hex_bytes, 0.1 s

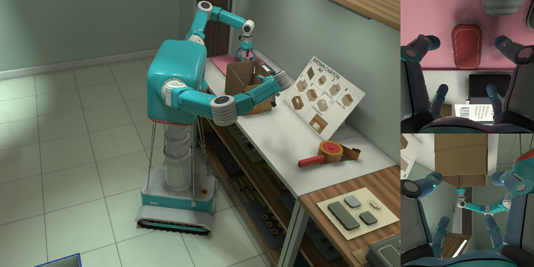R 327 831 1432, -8 58 81, -75 -57 34, 85, tips 0 -49 123, 49 0 123, 0 49 123, -49 0 123. L 315 1022 2114, 1 100 0, 38 -1 92, 93, tips 0 53 123, 53 0 123, 0 -53 123, -53 0 123. Base. Camera 1112, 1 61 79, 100 -2 0

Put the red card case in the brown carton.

80080080080080080050B8008008008008008008008008008008008007F77FF87C80080082222C800800800800800800800800800800800800800800800
